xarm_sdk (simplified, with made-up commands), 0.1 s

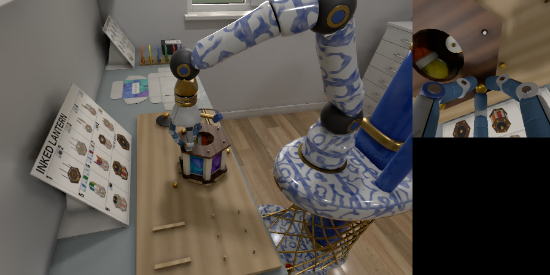R 524 -50 166, 1 0 -100, 82 57 1, 13, tips 0 -15 146, 13 7 145, -13 7 146. Base. Camera 584 487 639, -17 -75 -64, -98 19 3
arm.set_servo_cartesian([524.0, -50.1, 166.0, 179.5, 0.3, 124.8])
arm.set_gripper_position(80)
arm.move_thumb(0.0, -14.8, 146.0)
arm.move_index(12.6, 7.4, 145.3)
arm.move_middle(-13.0, 6.8, 145.7)
base.move(0.0, 0.0, 0.0)

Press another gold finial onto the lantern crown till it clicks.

arm.set_servo_cartesian([524.1, -50.0, 164.8, 179.6, 0.3, 124.8])
arm.set_gripper_position(94)
arm.move_thumb(0.0, -16.2, 145.4)
arm.move_index(13.1, 8.2, 144.3)
arm.move_middle(-13.9, 7.7, 145.1)
base.move(0.1, -0.2, 0.0)
